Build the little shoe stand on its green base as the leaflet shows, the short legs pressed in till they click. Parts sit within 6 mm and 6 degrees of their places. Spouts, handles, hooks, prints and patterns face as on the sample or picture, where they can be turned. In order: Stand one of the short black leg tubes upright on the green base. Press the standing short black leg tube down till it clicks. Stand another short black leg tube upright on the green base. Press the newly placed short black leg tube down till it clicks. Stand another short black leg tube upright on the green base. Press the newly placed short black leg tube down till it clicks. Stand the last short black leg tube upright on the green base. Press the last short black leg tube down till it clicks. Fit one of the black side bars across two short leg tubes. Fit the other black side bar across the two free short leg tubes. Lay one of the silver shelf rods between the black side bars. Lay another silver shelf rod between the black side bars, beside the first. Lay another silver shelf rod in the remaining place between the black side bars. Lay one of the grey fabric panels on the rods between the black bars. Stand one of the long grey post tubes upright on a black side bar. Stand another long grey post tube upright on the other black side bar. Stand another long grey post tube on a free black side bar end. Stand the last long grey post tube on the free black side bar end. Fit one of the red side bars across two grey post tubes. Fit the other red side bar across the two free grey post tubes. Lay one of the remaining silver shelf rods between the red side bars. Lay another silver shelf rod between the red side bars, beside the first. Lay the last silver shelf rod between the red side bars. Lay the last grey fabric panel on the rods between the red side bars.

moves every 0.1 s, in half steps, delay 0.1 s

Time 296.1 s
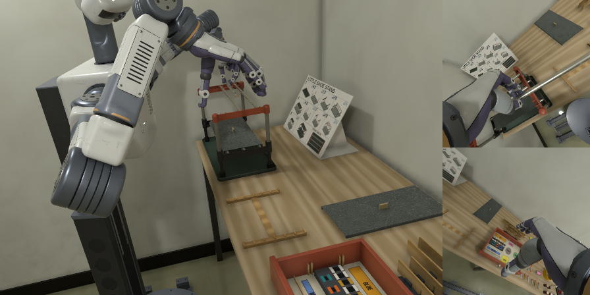C525 R498555429506600503597494525096t515488623i521606624m504606625r487607622l472604602e438569377 L492589596476597493404475485007t516465624i524443626m507442625r490458556l478458551e429566655

L462510614500498492500e381566503
L461522612502498492500e388570494
L460532607503498490500e391570482
L460546601501496490500e385564473
L462556593501496488500e392562464
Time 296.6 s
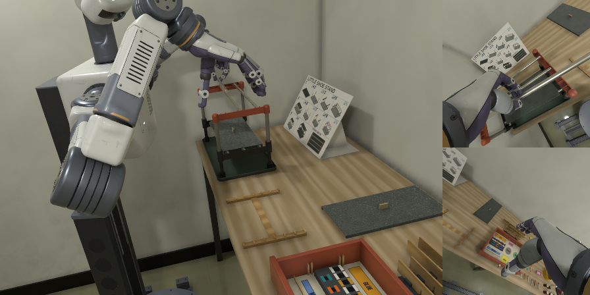C525 R498555429506600503597494525096t515488623i521606624m504606625r487607622l472604602e438569376 L484594621482598493403481483007t516465624i524443626m507442625r490458556l478458551e406579654

L467564574503496490500e407554462
L474568555503498490500e426548461
L485562533502498492500
L491552516500498494500
L497530503
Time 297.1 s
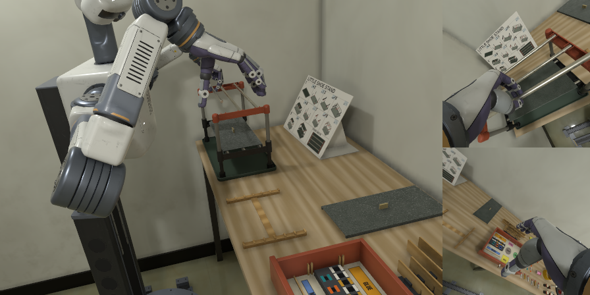C525 R498555429506600503597494525096t515488623i521606624m504606625r487607622l472604602e438569377 L477611636491599493403489480007t516465624i524443626m507442625r490458556l478458551e382592644

L500512500501500498500
hold
hold
hold
L500506500
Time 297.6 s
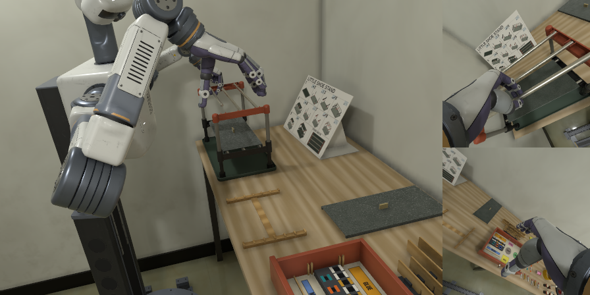C525 R498555429506600503597494525096t515488623i521606624m504606625r487607622l472604602e438569377 L477613636491599494402490480007t516465624i524443626m507442625r490458556l478458551e381593643

L502514501502498501500
L502522501
L502522501
L499518504
L498512506
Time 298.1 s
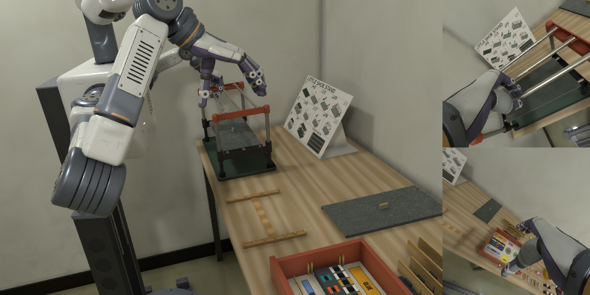C525 R498555429506600503597494525096t515488623i521606624m504606625r487607622l472604602e438569377 L477617636491599494403490479007t516465624i524443626m507442625r490458556l478458551e380593643

L498512506504500501500e499506498
L499514502506500502500
L501514498
L501512496504500501500
L501508498
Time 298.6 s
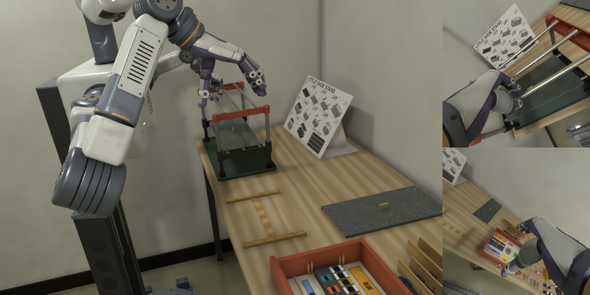C525 R498555429506600503597494525096t515488623i521606624m504606625r487607622l472604602e438569377 L477620637490599497403490479007t516465624i524443626m507442625r490458556l478458551e379593642

hold
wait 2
Lt501494499i499503499m499503499
L500498500t500499500i500501500m500501500
L500496500t500502500i500498500m500498500
L500494500t500504500i500496500m500495500
